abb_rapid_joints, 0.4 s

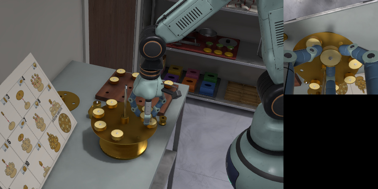R joints 0 4 124 -1 44 -31, 357 -7 168, 0 -2 -100, 85 52 -1, 35, tips 0 -25 146, 22 12 146, -22 13 146. Torso joints 279. Base. Camera 394 942 901, -2 -82 -57, -100 -2 6
MoveAbsJ [0.5,4.5,124.2,-1.2,43.7,-31.0], vmax, fine, tool0;
g_MoveTo 34.5;
Set_thumb [0.0,-25.4,146.2];
Set_index [21.6,12.1,146.3];
Set_middle [-22.2,12.7,146.1];
Set_torso [279.0];
Set_base [0.0,0.0,0.0];

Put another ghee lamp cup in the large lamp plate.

MoveAbsJ [-1.8,10.4,122.2,-1.1,40.0,-30.6], vmax, fine, tool0;
g_MoveTo 19.5;
Set_thumb [0.0,-20.4,144.6];
Set_index [14.4,8.1,143.7];
Set_middle [-15.3,9.3,143.8];
